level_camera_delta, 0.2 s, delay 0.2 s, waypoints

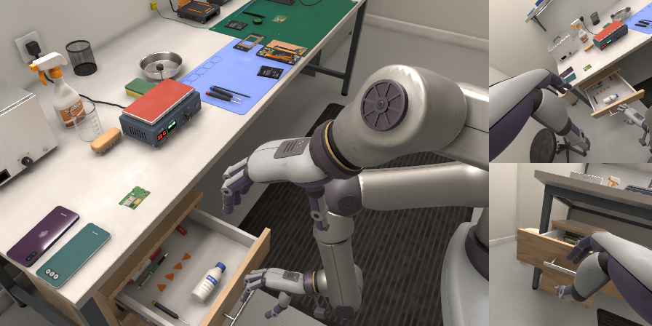R 30 989 474, -53 83 -18, -79 -40 46, 60, tips 17 13 137, 26 89 138, 6 90 138, -15 90 134. L 47 429 351, 0 100 0, 90 0 -44, 106, tips 17 12 136, 28 -115 137, 5 -116 138, -18 -116 134. Camera 1537, 0 70 72, 100 0 0

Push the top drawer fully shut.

R497503503500500500501t500500500i500500500m500500500r500500500 L500500500
